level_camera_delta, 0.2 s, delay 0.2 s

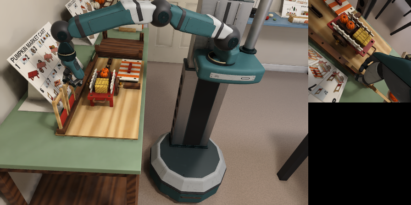R -331 546 758, -60 80 1, 80 60 -1, 0, tips 16 45 122, 18 62 108, 5 40 64. Base. Camera 1501, 5 63 77, 100 -8 0

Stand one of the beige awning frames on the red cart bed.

R497446501500500500500t502509496i500497500m500500500 B500500500
